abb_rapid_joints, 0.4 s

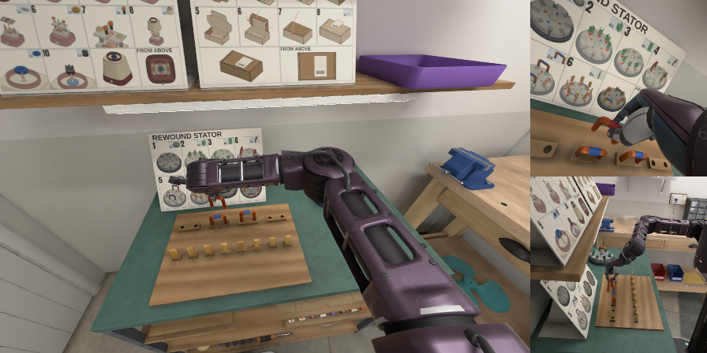R joints 93 5 -100 85 55 -81 109, 562 97 997, 6 16 -98, 94 -33 1, 2, tips 13 28 105, 13 48 105, 6 37 53, -8 34 48, -18 33 44. Torso joints 686. Base. Head -7 39. Camera 137 -12 1417, 77 -10 -64, -13 -99 0
MoveAbsJ [93.1,4.8,-99.5,85.3,54.7,-80.7,109.2], vmax, fine, tool0;
g_MoveTo 1.9;
Set_thumb [12.9,28.3,104.6];
Set_index [13.3,48.5,105.3];
Set_middle [5.8,37.2,53.2];
Set_ring [-8.3,34.2,48.3];
Set_little [-17.9,33.5,43.8];
Set_torso [685.7];
Set_base [0.0,0.0,0.0];
Set_head [-7.3,39.3];

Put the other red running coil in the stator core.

MoveAbsJ [107.2,10.4,-119.4,89.2,68.3,-73.9,125.1], vmax, fine, tool0;
g_MoveTo 0.4;
Set_thumb [13.8,36.8,102.3];
Set_index [14.7,39.9,102.4];
Set_middle [5.7,37.0,53.2];
Set_little [-17.6,33.4,43.7];
Set_head [-7.1,39.5];
